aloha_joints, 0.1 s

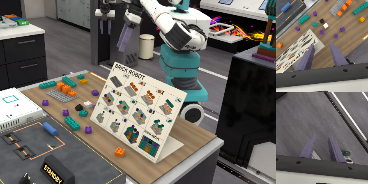R joints 119 66 -113 93 -96 103 121, 446 -496 216, -5 -34 -94, -99 14 0, 41. L joints 115 57 -77 120 -78 105 68, 407 243 340, 33 2 -94, 7 -100 0, 50. Torso joints 398. Base. Camera 536 1531 748, -15 -88 -44, -99 14 6
[2.016, 0.999, -1.347, 2.093, -1.365, 1.834, 1.195, 0.39, 2.068, 1.151, -1.979, 1.627, -1.672, 1.798, 2.106, 0.32, 0.398, 0.000, 0.000, 0.000]

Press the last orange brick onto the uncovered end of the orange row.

[1.936, 1.091, -1.358, 2.015, -1.443, 1.787, 0.944, 0.39, 2.069, 1.153, -1.979, 1.628, -1.672, 1.798, 2.105, 0.32, 0.398, 0.000, 0.000, 0.000]
